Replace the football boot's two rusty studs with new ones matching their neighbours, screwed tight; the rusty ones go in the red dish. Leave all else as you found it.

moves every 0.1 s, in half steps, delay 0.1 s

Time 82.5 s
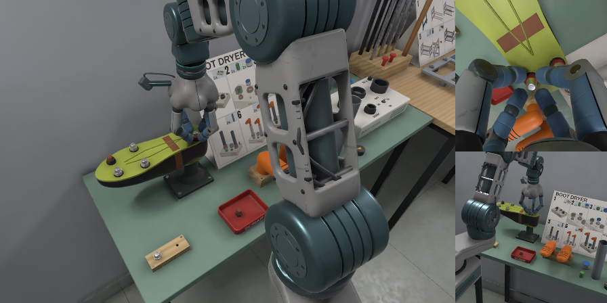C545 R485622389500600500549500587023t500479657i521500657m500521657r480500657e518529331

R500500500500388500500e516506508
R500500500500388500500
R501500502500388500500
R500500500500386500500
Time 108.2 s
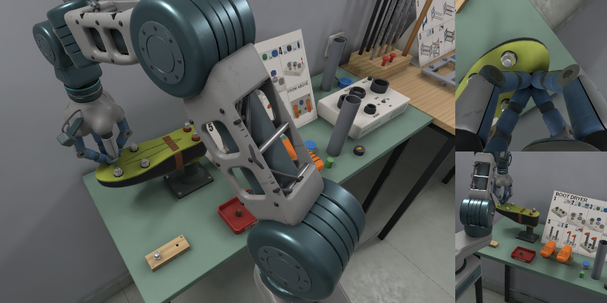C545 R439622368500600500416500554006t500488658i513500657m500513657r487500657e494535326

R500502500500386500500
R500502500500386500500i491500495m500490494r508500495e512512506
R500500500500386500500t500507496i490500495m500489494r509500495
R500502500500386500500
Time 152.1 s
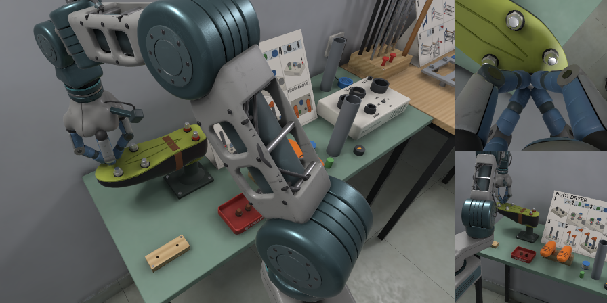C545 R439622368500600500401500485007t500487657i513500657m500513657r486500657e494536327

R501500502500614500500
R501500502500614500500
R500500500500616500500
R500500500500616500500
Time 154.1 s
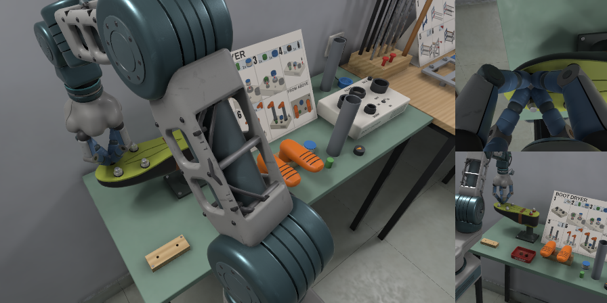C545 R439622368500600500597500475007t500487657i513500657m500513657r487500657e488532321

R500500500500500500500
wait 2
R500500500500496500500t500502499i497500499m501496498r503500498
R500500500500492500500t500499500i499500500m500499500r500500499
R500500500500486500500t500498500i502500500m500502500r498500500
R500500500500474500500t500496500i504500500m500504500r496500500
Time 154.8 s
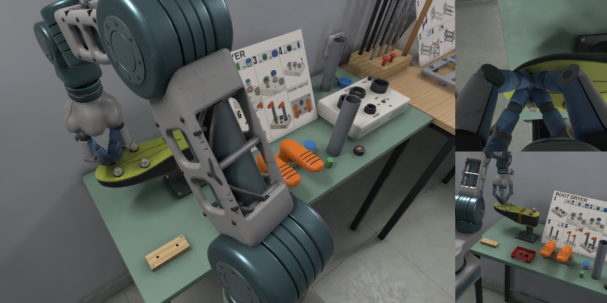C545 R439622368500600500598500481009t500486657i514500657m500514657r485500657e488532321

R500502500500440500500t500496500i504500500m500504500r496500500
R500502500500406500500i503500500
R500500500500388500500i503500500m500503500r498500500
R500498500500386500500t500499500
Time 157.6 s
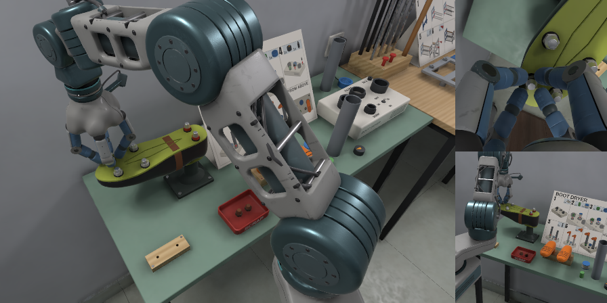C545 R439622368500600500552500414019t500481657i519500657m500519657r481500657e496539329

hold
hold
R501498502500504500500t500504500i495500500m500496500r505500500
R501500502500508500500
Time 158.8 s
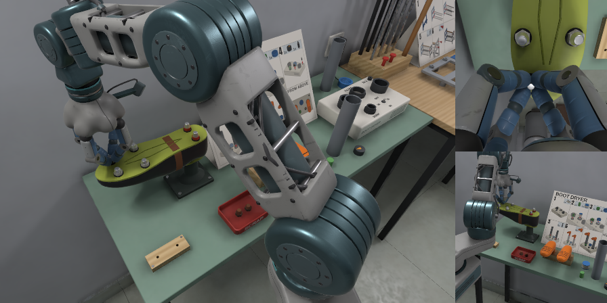C545 R439622368500600500454500411007t500487656i513500657m500514657r487500657e496538328

R500500500500614500500t500502499m500494497
R500500500500614500500
R500500500500614500500
R500500500500614500500
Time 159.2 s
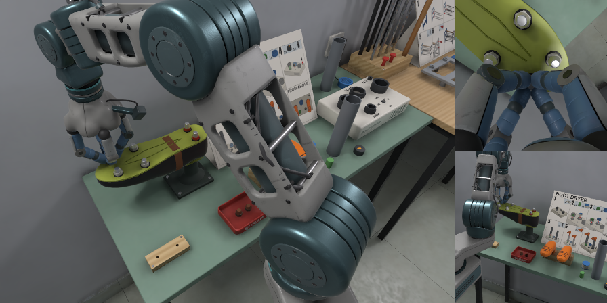C545 R439622368500600500407500464007t500487656i513500657m500513657r487500657e495536327

R501500502500614500500
R500500503500614500500
R501500502500616500500
R501500502500616500500e497500500
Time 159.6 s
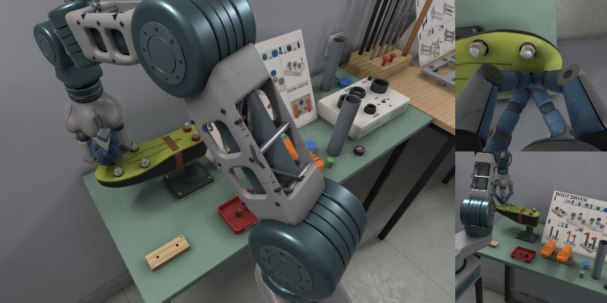C545 R439622368500600500411500545007t500487656i513500657m500513657r487500657e493535326

R501500502500614500500
R501500502500614500500
R501500502500614500500
R501500502500614500500
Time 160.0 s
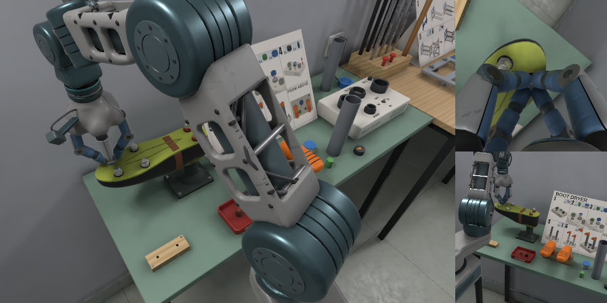C545 R439622368500600500484500599007t500487656i513500657m500513656r487500657e492534325

R501500502500614500500
R501500502500614500500
R501500502500614500500
R500500500500614500500
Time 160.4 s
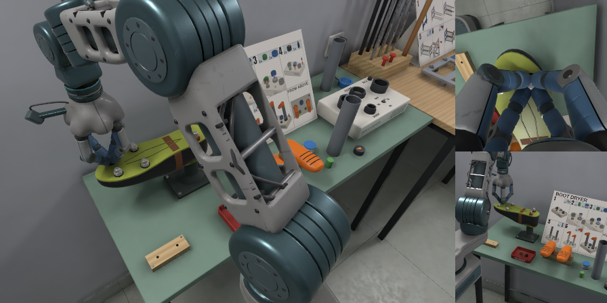C545 R439622368500600500563500578007t500487656i513500657m500513656r487500657e490533324

R500500500500614500500
R500500500502614499500
R500500500502614499500
R500500500500606500500e498498494
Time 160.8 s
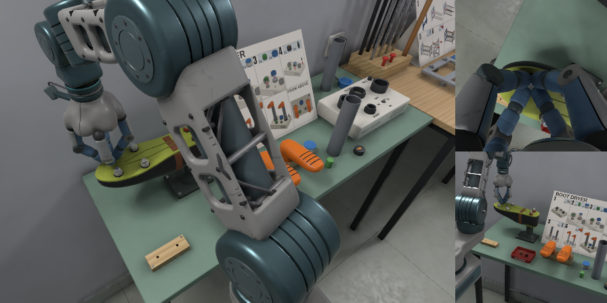C545 R439622368500600500599500516007t500487656i513500657m500513656r487500657e488533322

R500500500501568502500
hold
R500498500500504500500
hold
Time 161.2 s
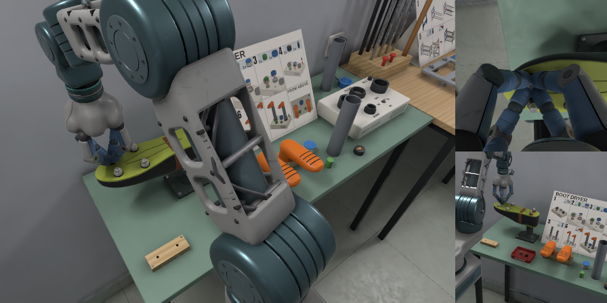C545 R439622368500600500597500476007t500487656i513500657m500513656r487500657e488532321

hold
R500500500502496499500t500501500i497500499m500497499r504500499
R500500500500486500500t500501500i500500501m500501500r499500500
R500500500500450500500t500498500i502500500m500502500r498500500
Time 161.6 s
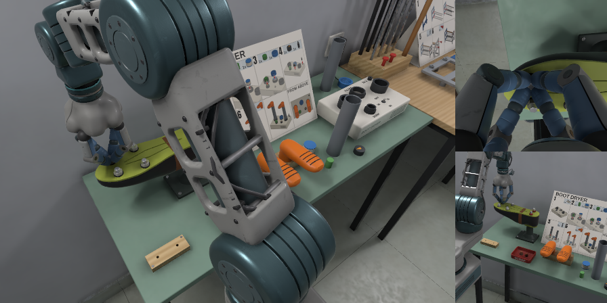C545 R439622368500600500597500478008t500487657i513500657m500513657r486500657e488532321

R501502502500412500500t500495500i504500500m500504500r496500500
R500502500500392500500t500495500i505500500m500505500r496500500
R500500500500388500500i504500500m500504500
R500500500500386500500i503500500r497500500
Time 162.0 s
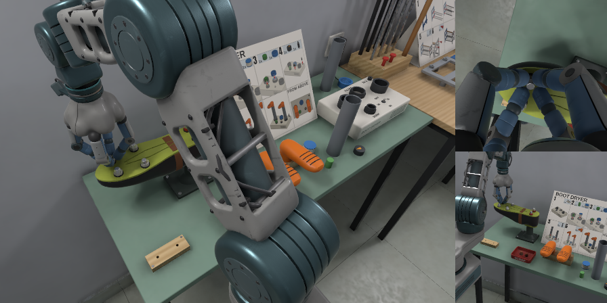C545 R439622369500600500587500549018t500482657i518500657m500518657r482500658e489533323

R500500500500388500500t500499500i502500500m500502500r497500500
R501500502500388500500t500498501i502500500
R500500500500388500500i502500500
R500500500500388500500m500501501
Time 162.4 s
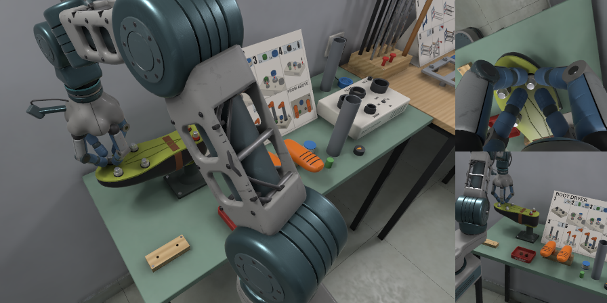C545 R439622369500600500523500597021t500480657i520500657m500520657r479500658e491533324

R500500500500388500500e511508512
R500498500500388500500
R503500500499388498500
R500500500499388498500
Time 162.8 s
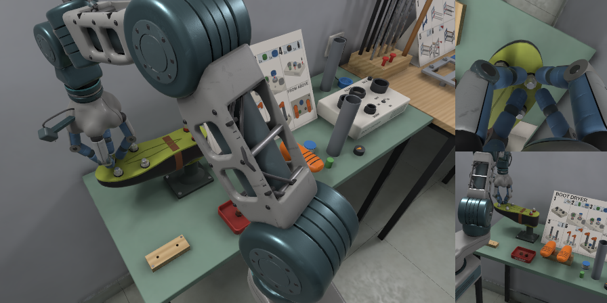C545 R439622369500600500445500583022t500480658i521500657m500521658r479500658e493535326

R499500498500388500500
R500500500500388500500
R500500500500388500500
R500500500500388500500
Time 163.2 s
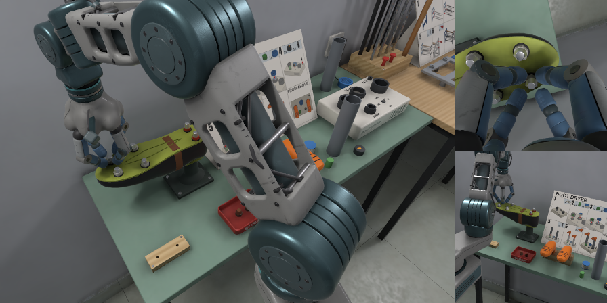C545 R439622369500600500403500526022t500480658i521500657m500521658r479500658e494536327

R500500500500388500500
R500500500500388500500
R500500500500388500500
R502500499500388500500
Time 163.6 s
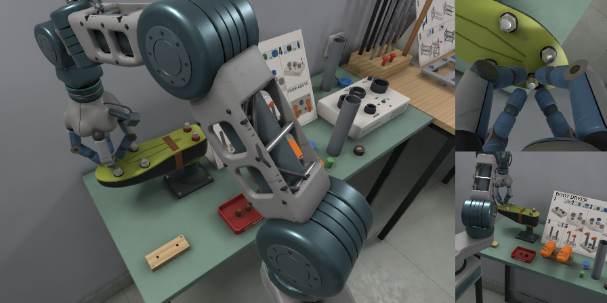C545 R439622369500600500421500439022t500480658i521500657m500521658r479500658e495537328

R502500499500388500500
R500500500500388500500e508512507
R498500501500388500500
R501498502500388500500
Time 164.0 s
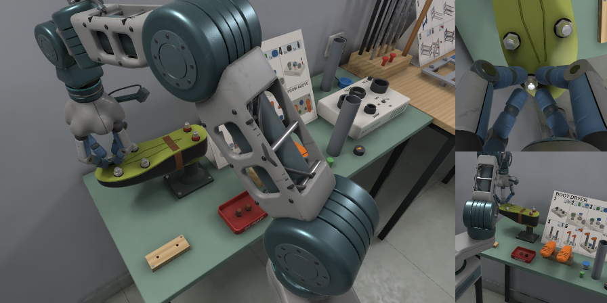C545 R439622369500600500491500400022t500480658i521500657m500521658r479500658e496539329

R500500500500392500500
R499504498500416500500
R500506500501446502500
R500504500501474502500
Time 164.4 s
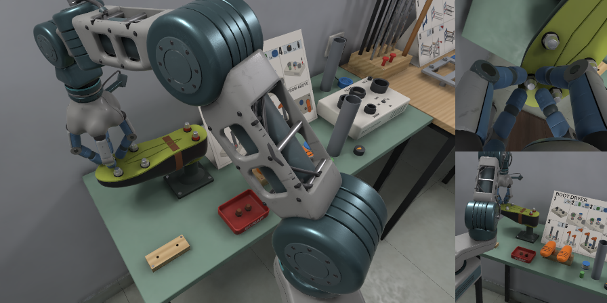C545 R439623368500600500547500412022t500480658i521500657m500521658r479500658e497540329

hold
hold
Rt500505500i496500500m500494500r505500500
hold
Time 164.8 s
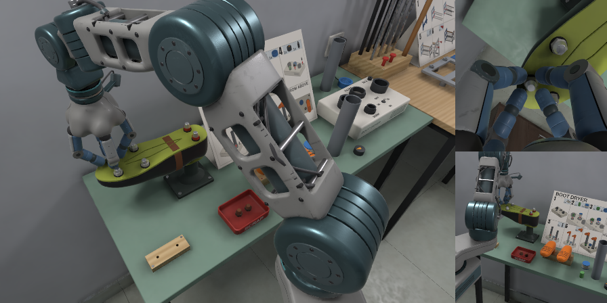C545 R439623368500600500554500416022t500480658i521500657m500521658r479500658e497540329

Rt500506500i496500500m500494500r505500500
Rt500506500i495500501m500494500r506500500
Rt500500499i496500500m500499499r501500499
Rt500503499i499500500m500496499r503500499
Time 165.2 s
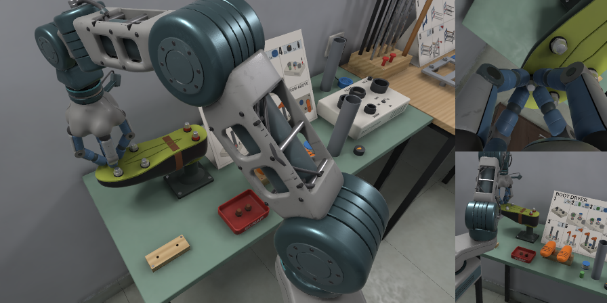C545 R439623368500600500553500415013t500484658i516500658m500516659r483500658e497539329

Rt500509495i490500494m500486493r512500494
Rt500516492i481500488m500477487r522500488
hold
R500506500t500513493i485500491m500480488r518500489
R501510502499508498500t500508496i492500496m500486492r511500494
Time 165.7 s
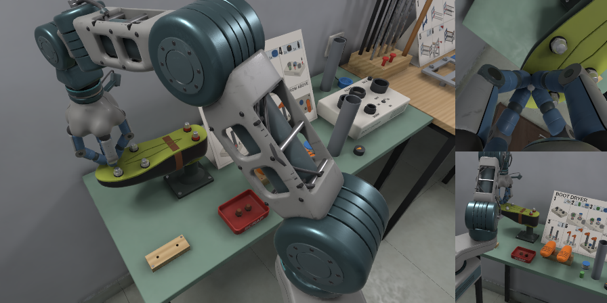C545 R439623368500600500553500415008t500487657i513500656m500514658r487500657e497539329

R501512502499546498500t500504498i497500499m500491495r506500497
R500512500500588500500
R500510500500608500500t500505498m500490495
R500510500499614498500
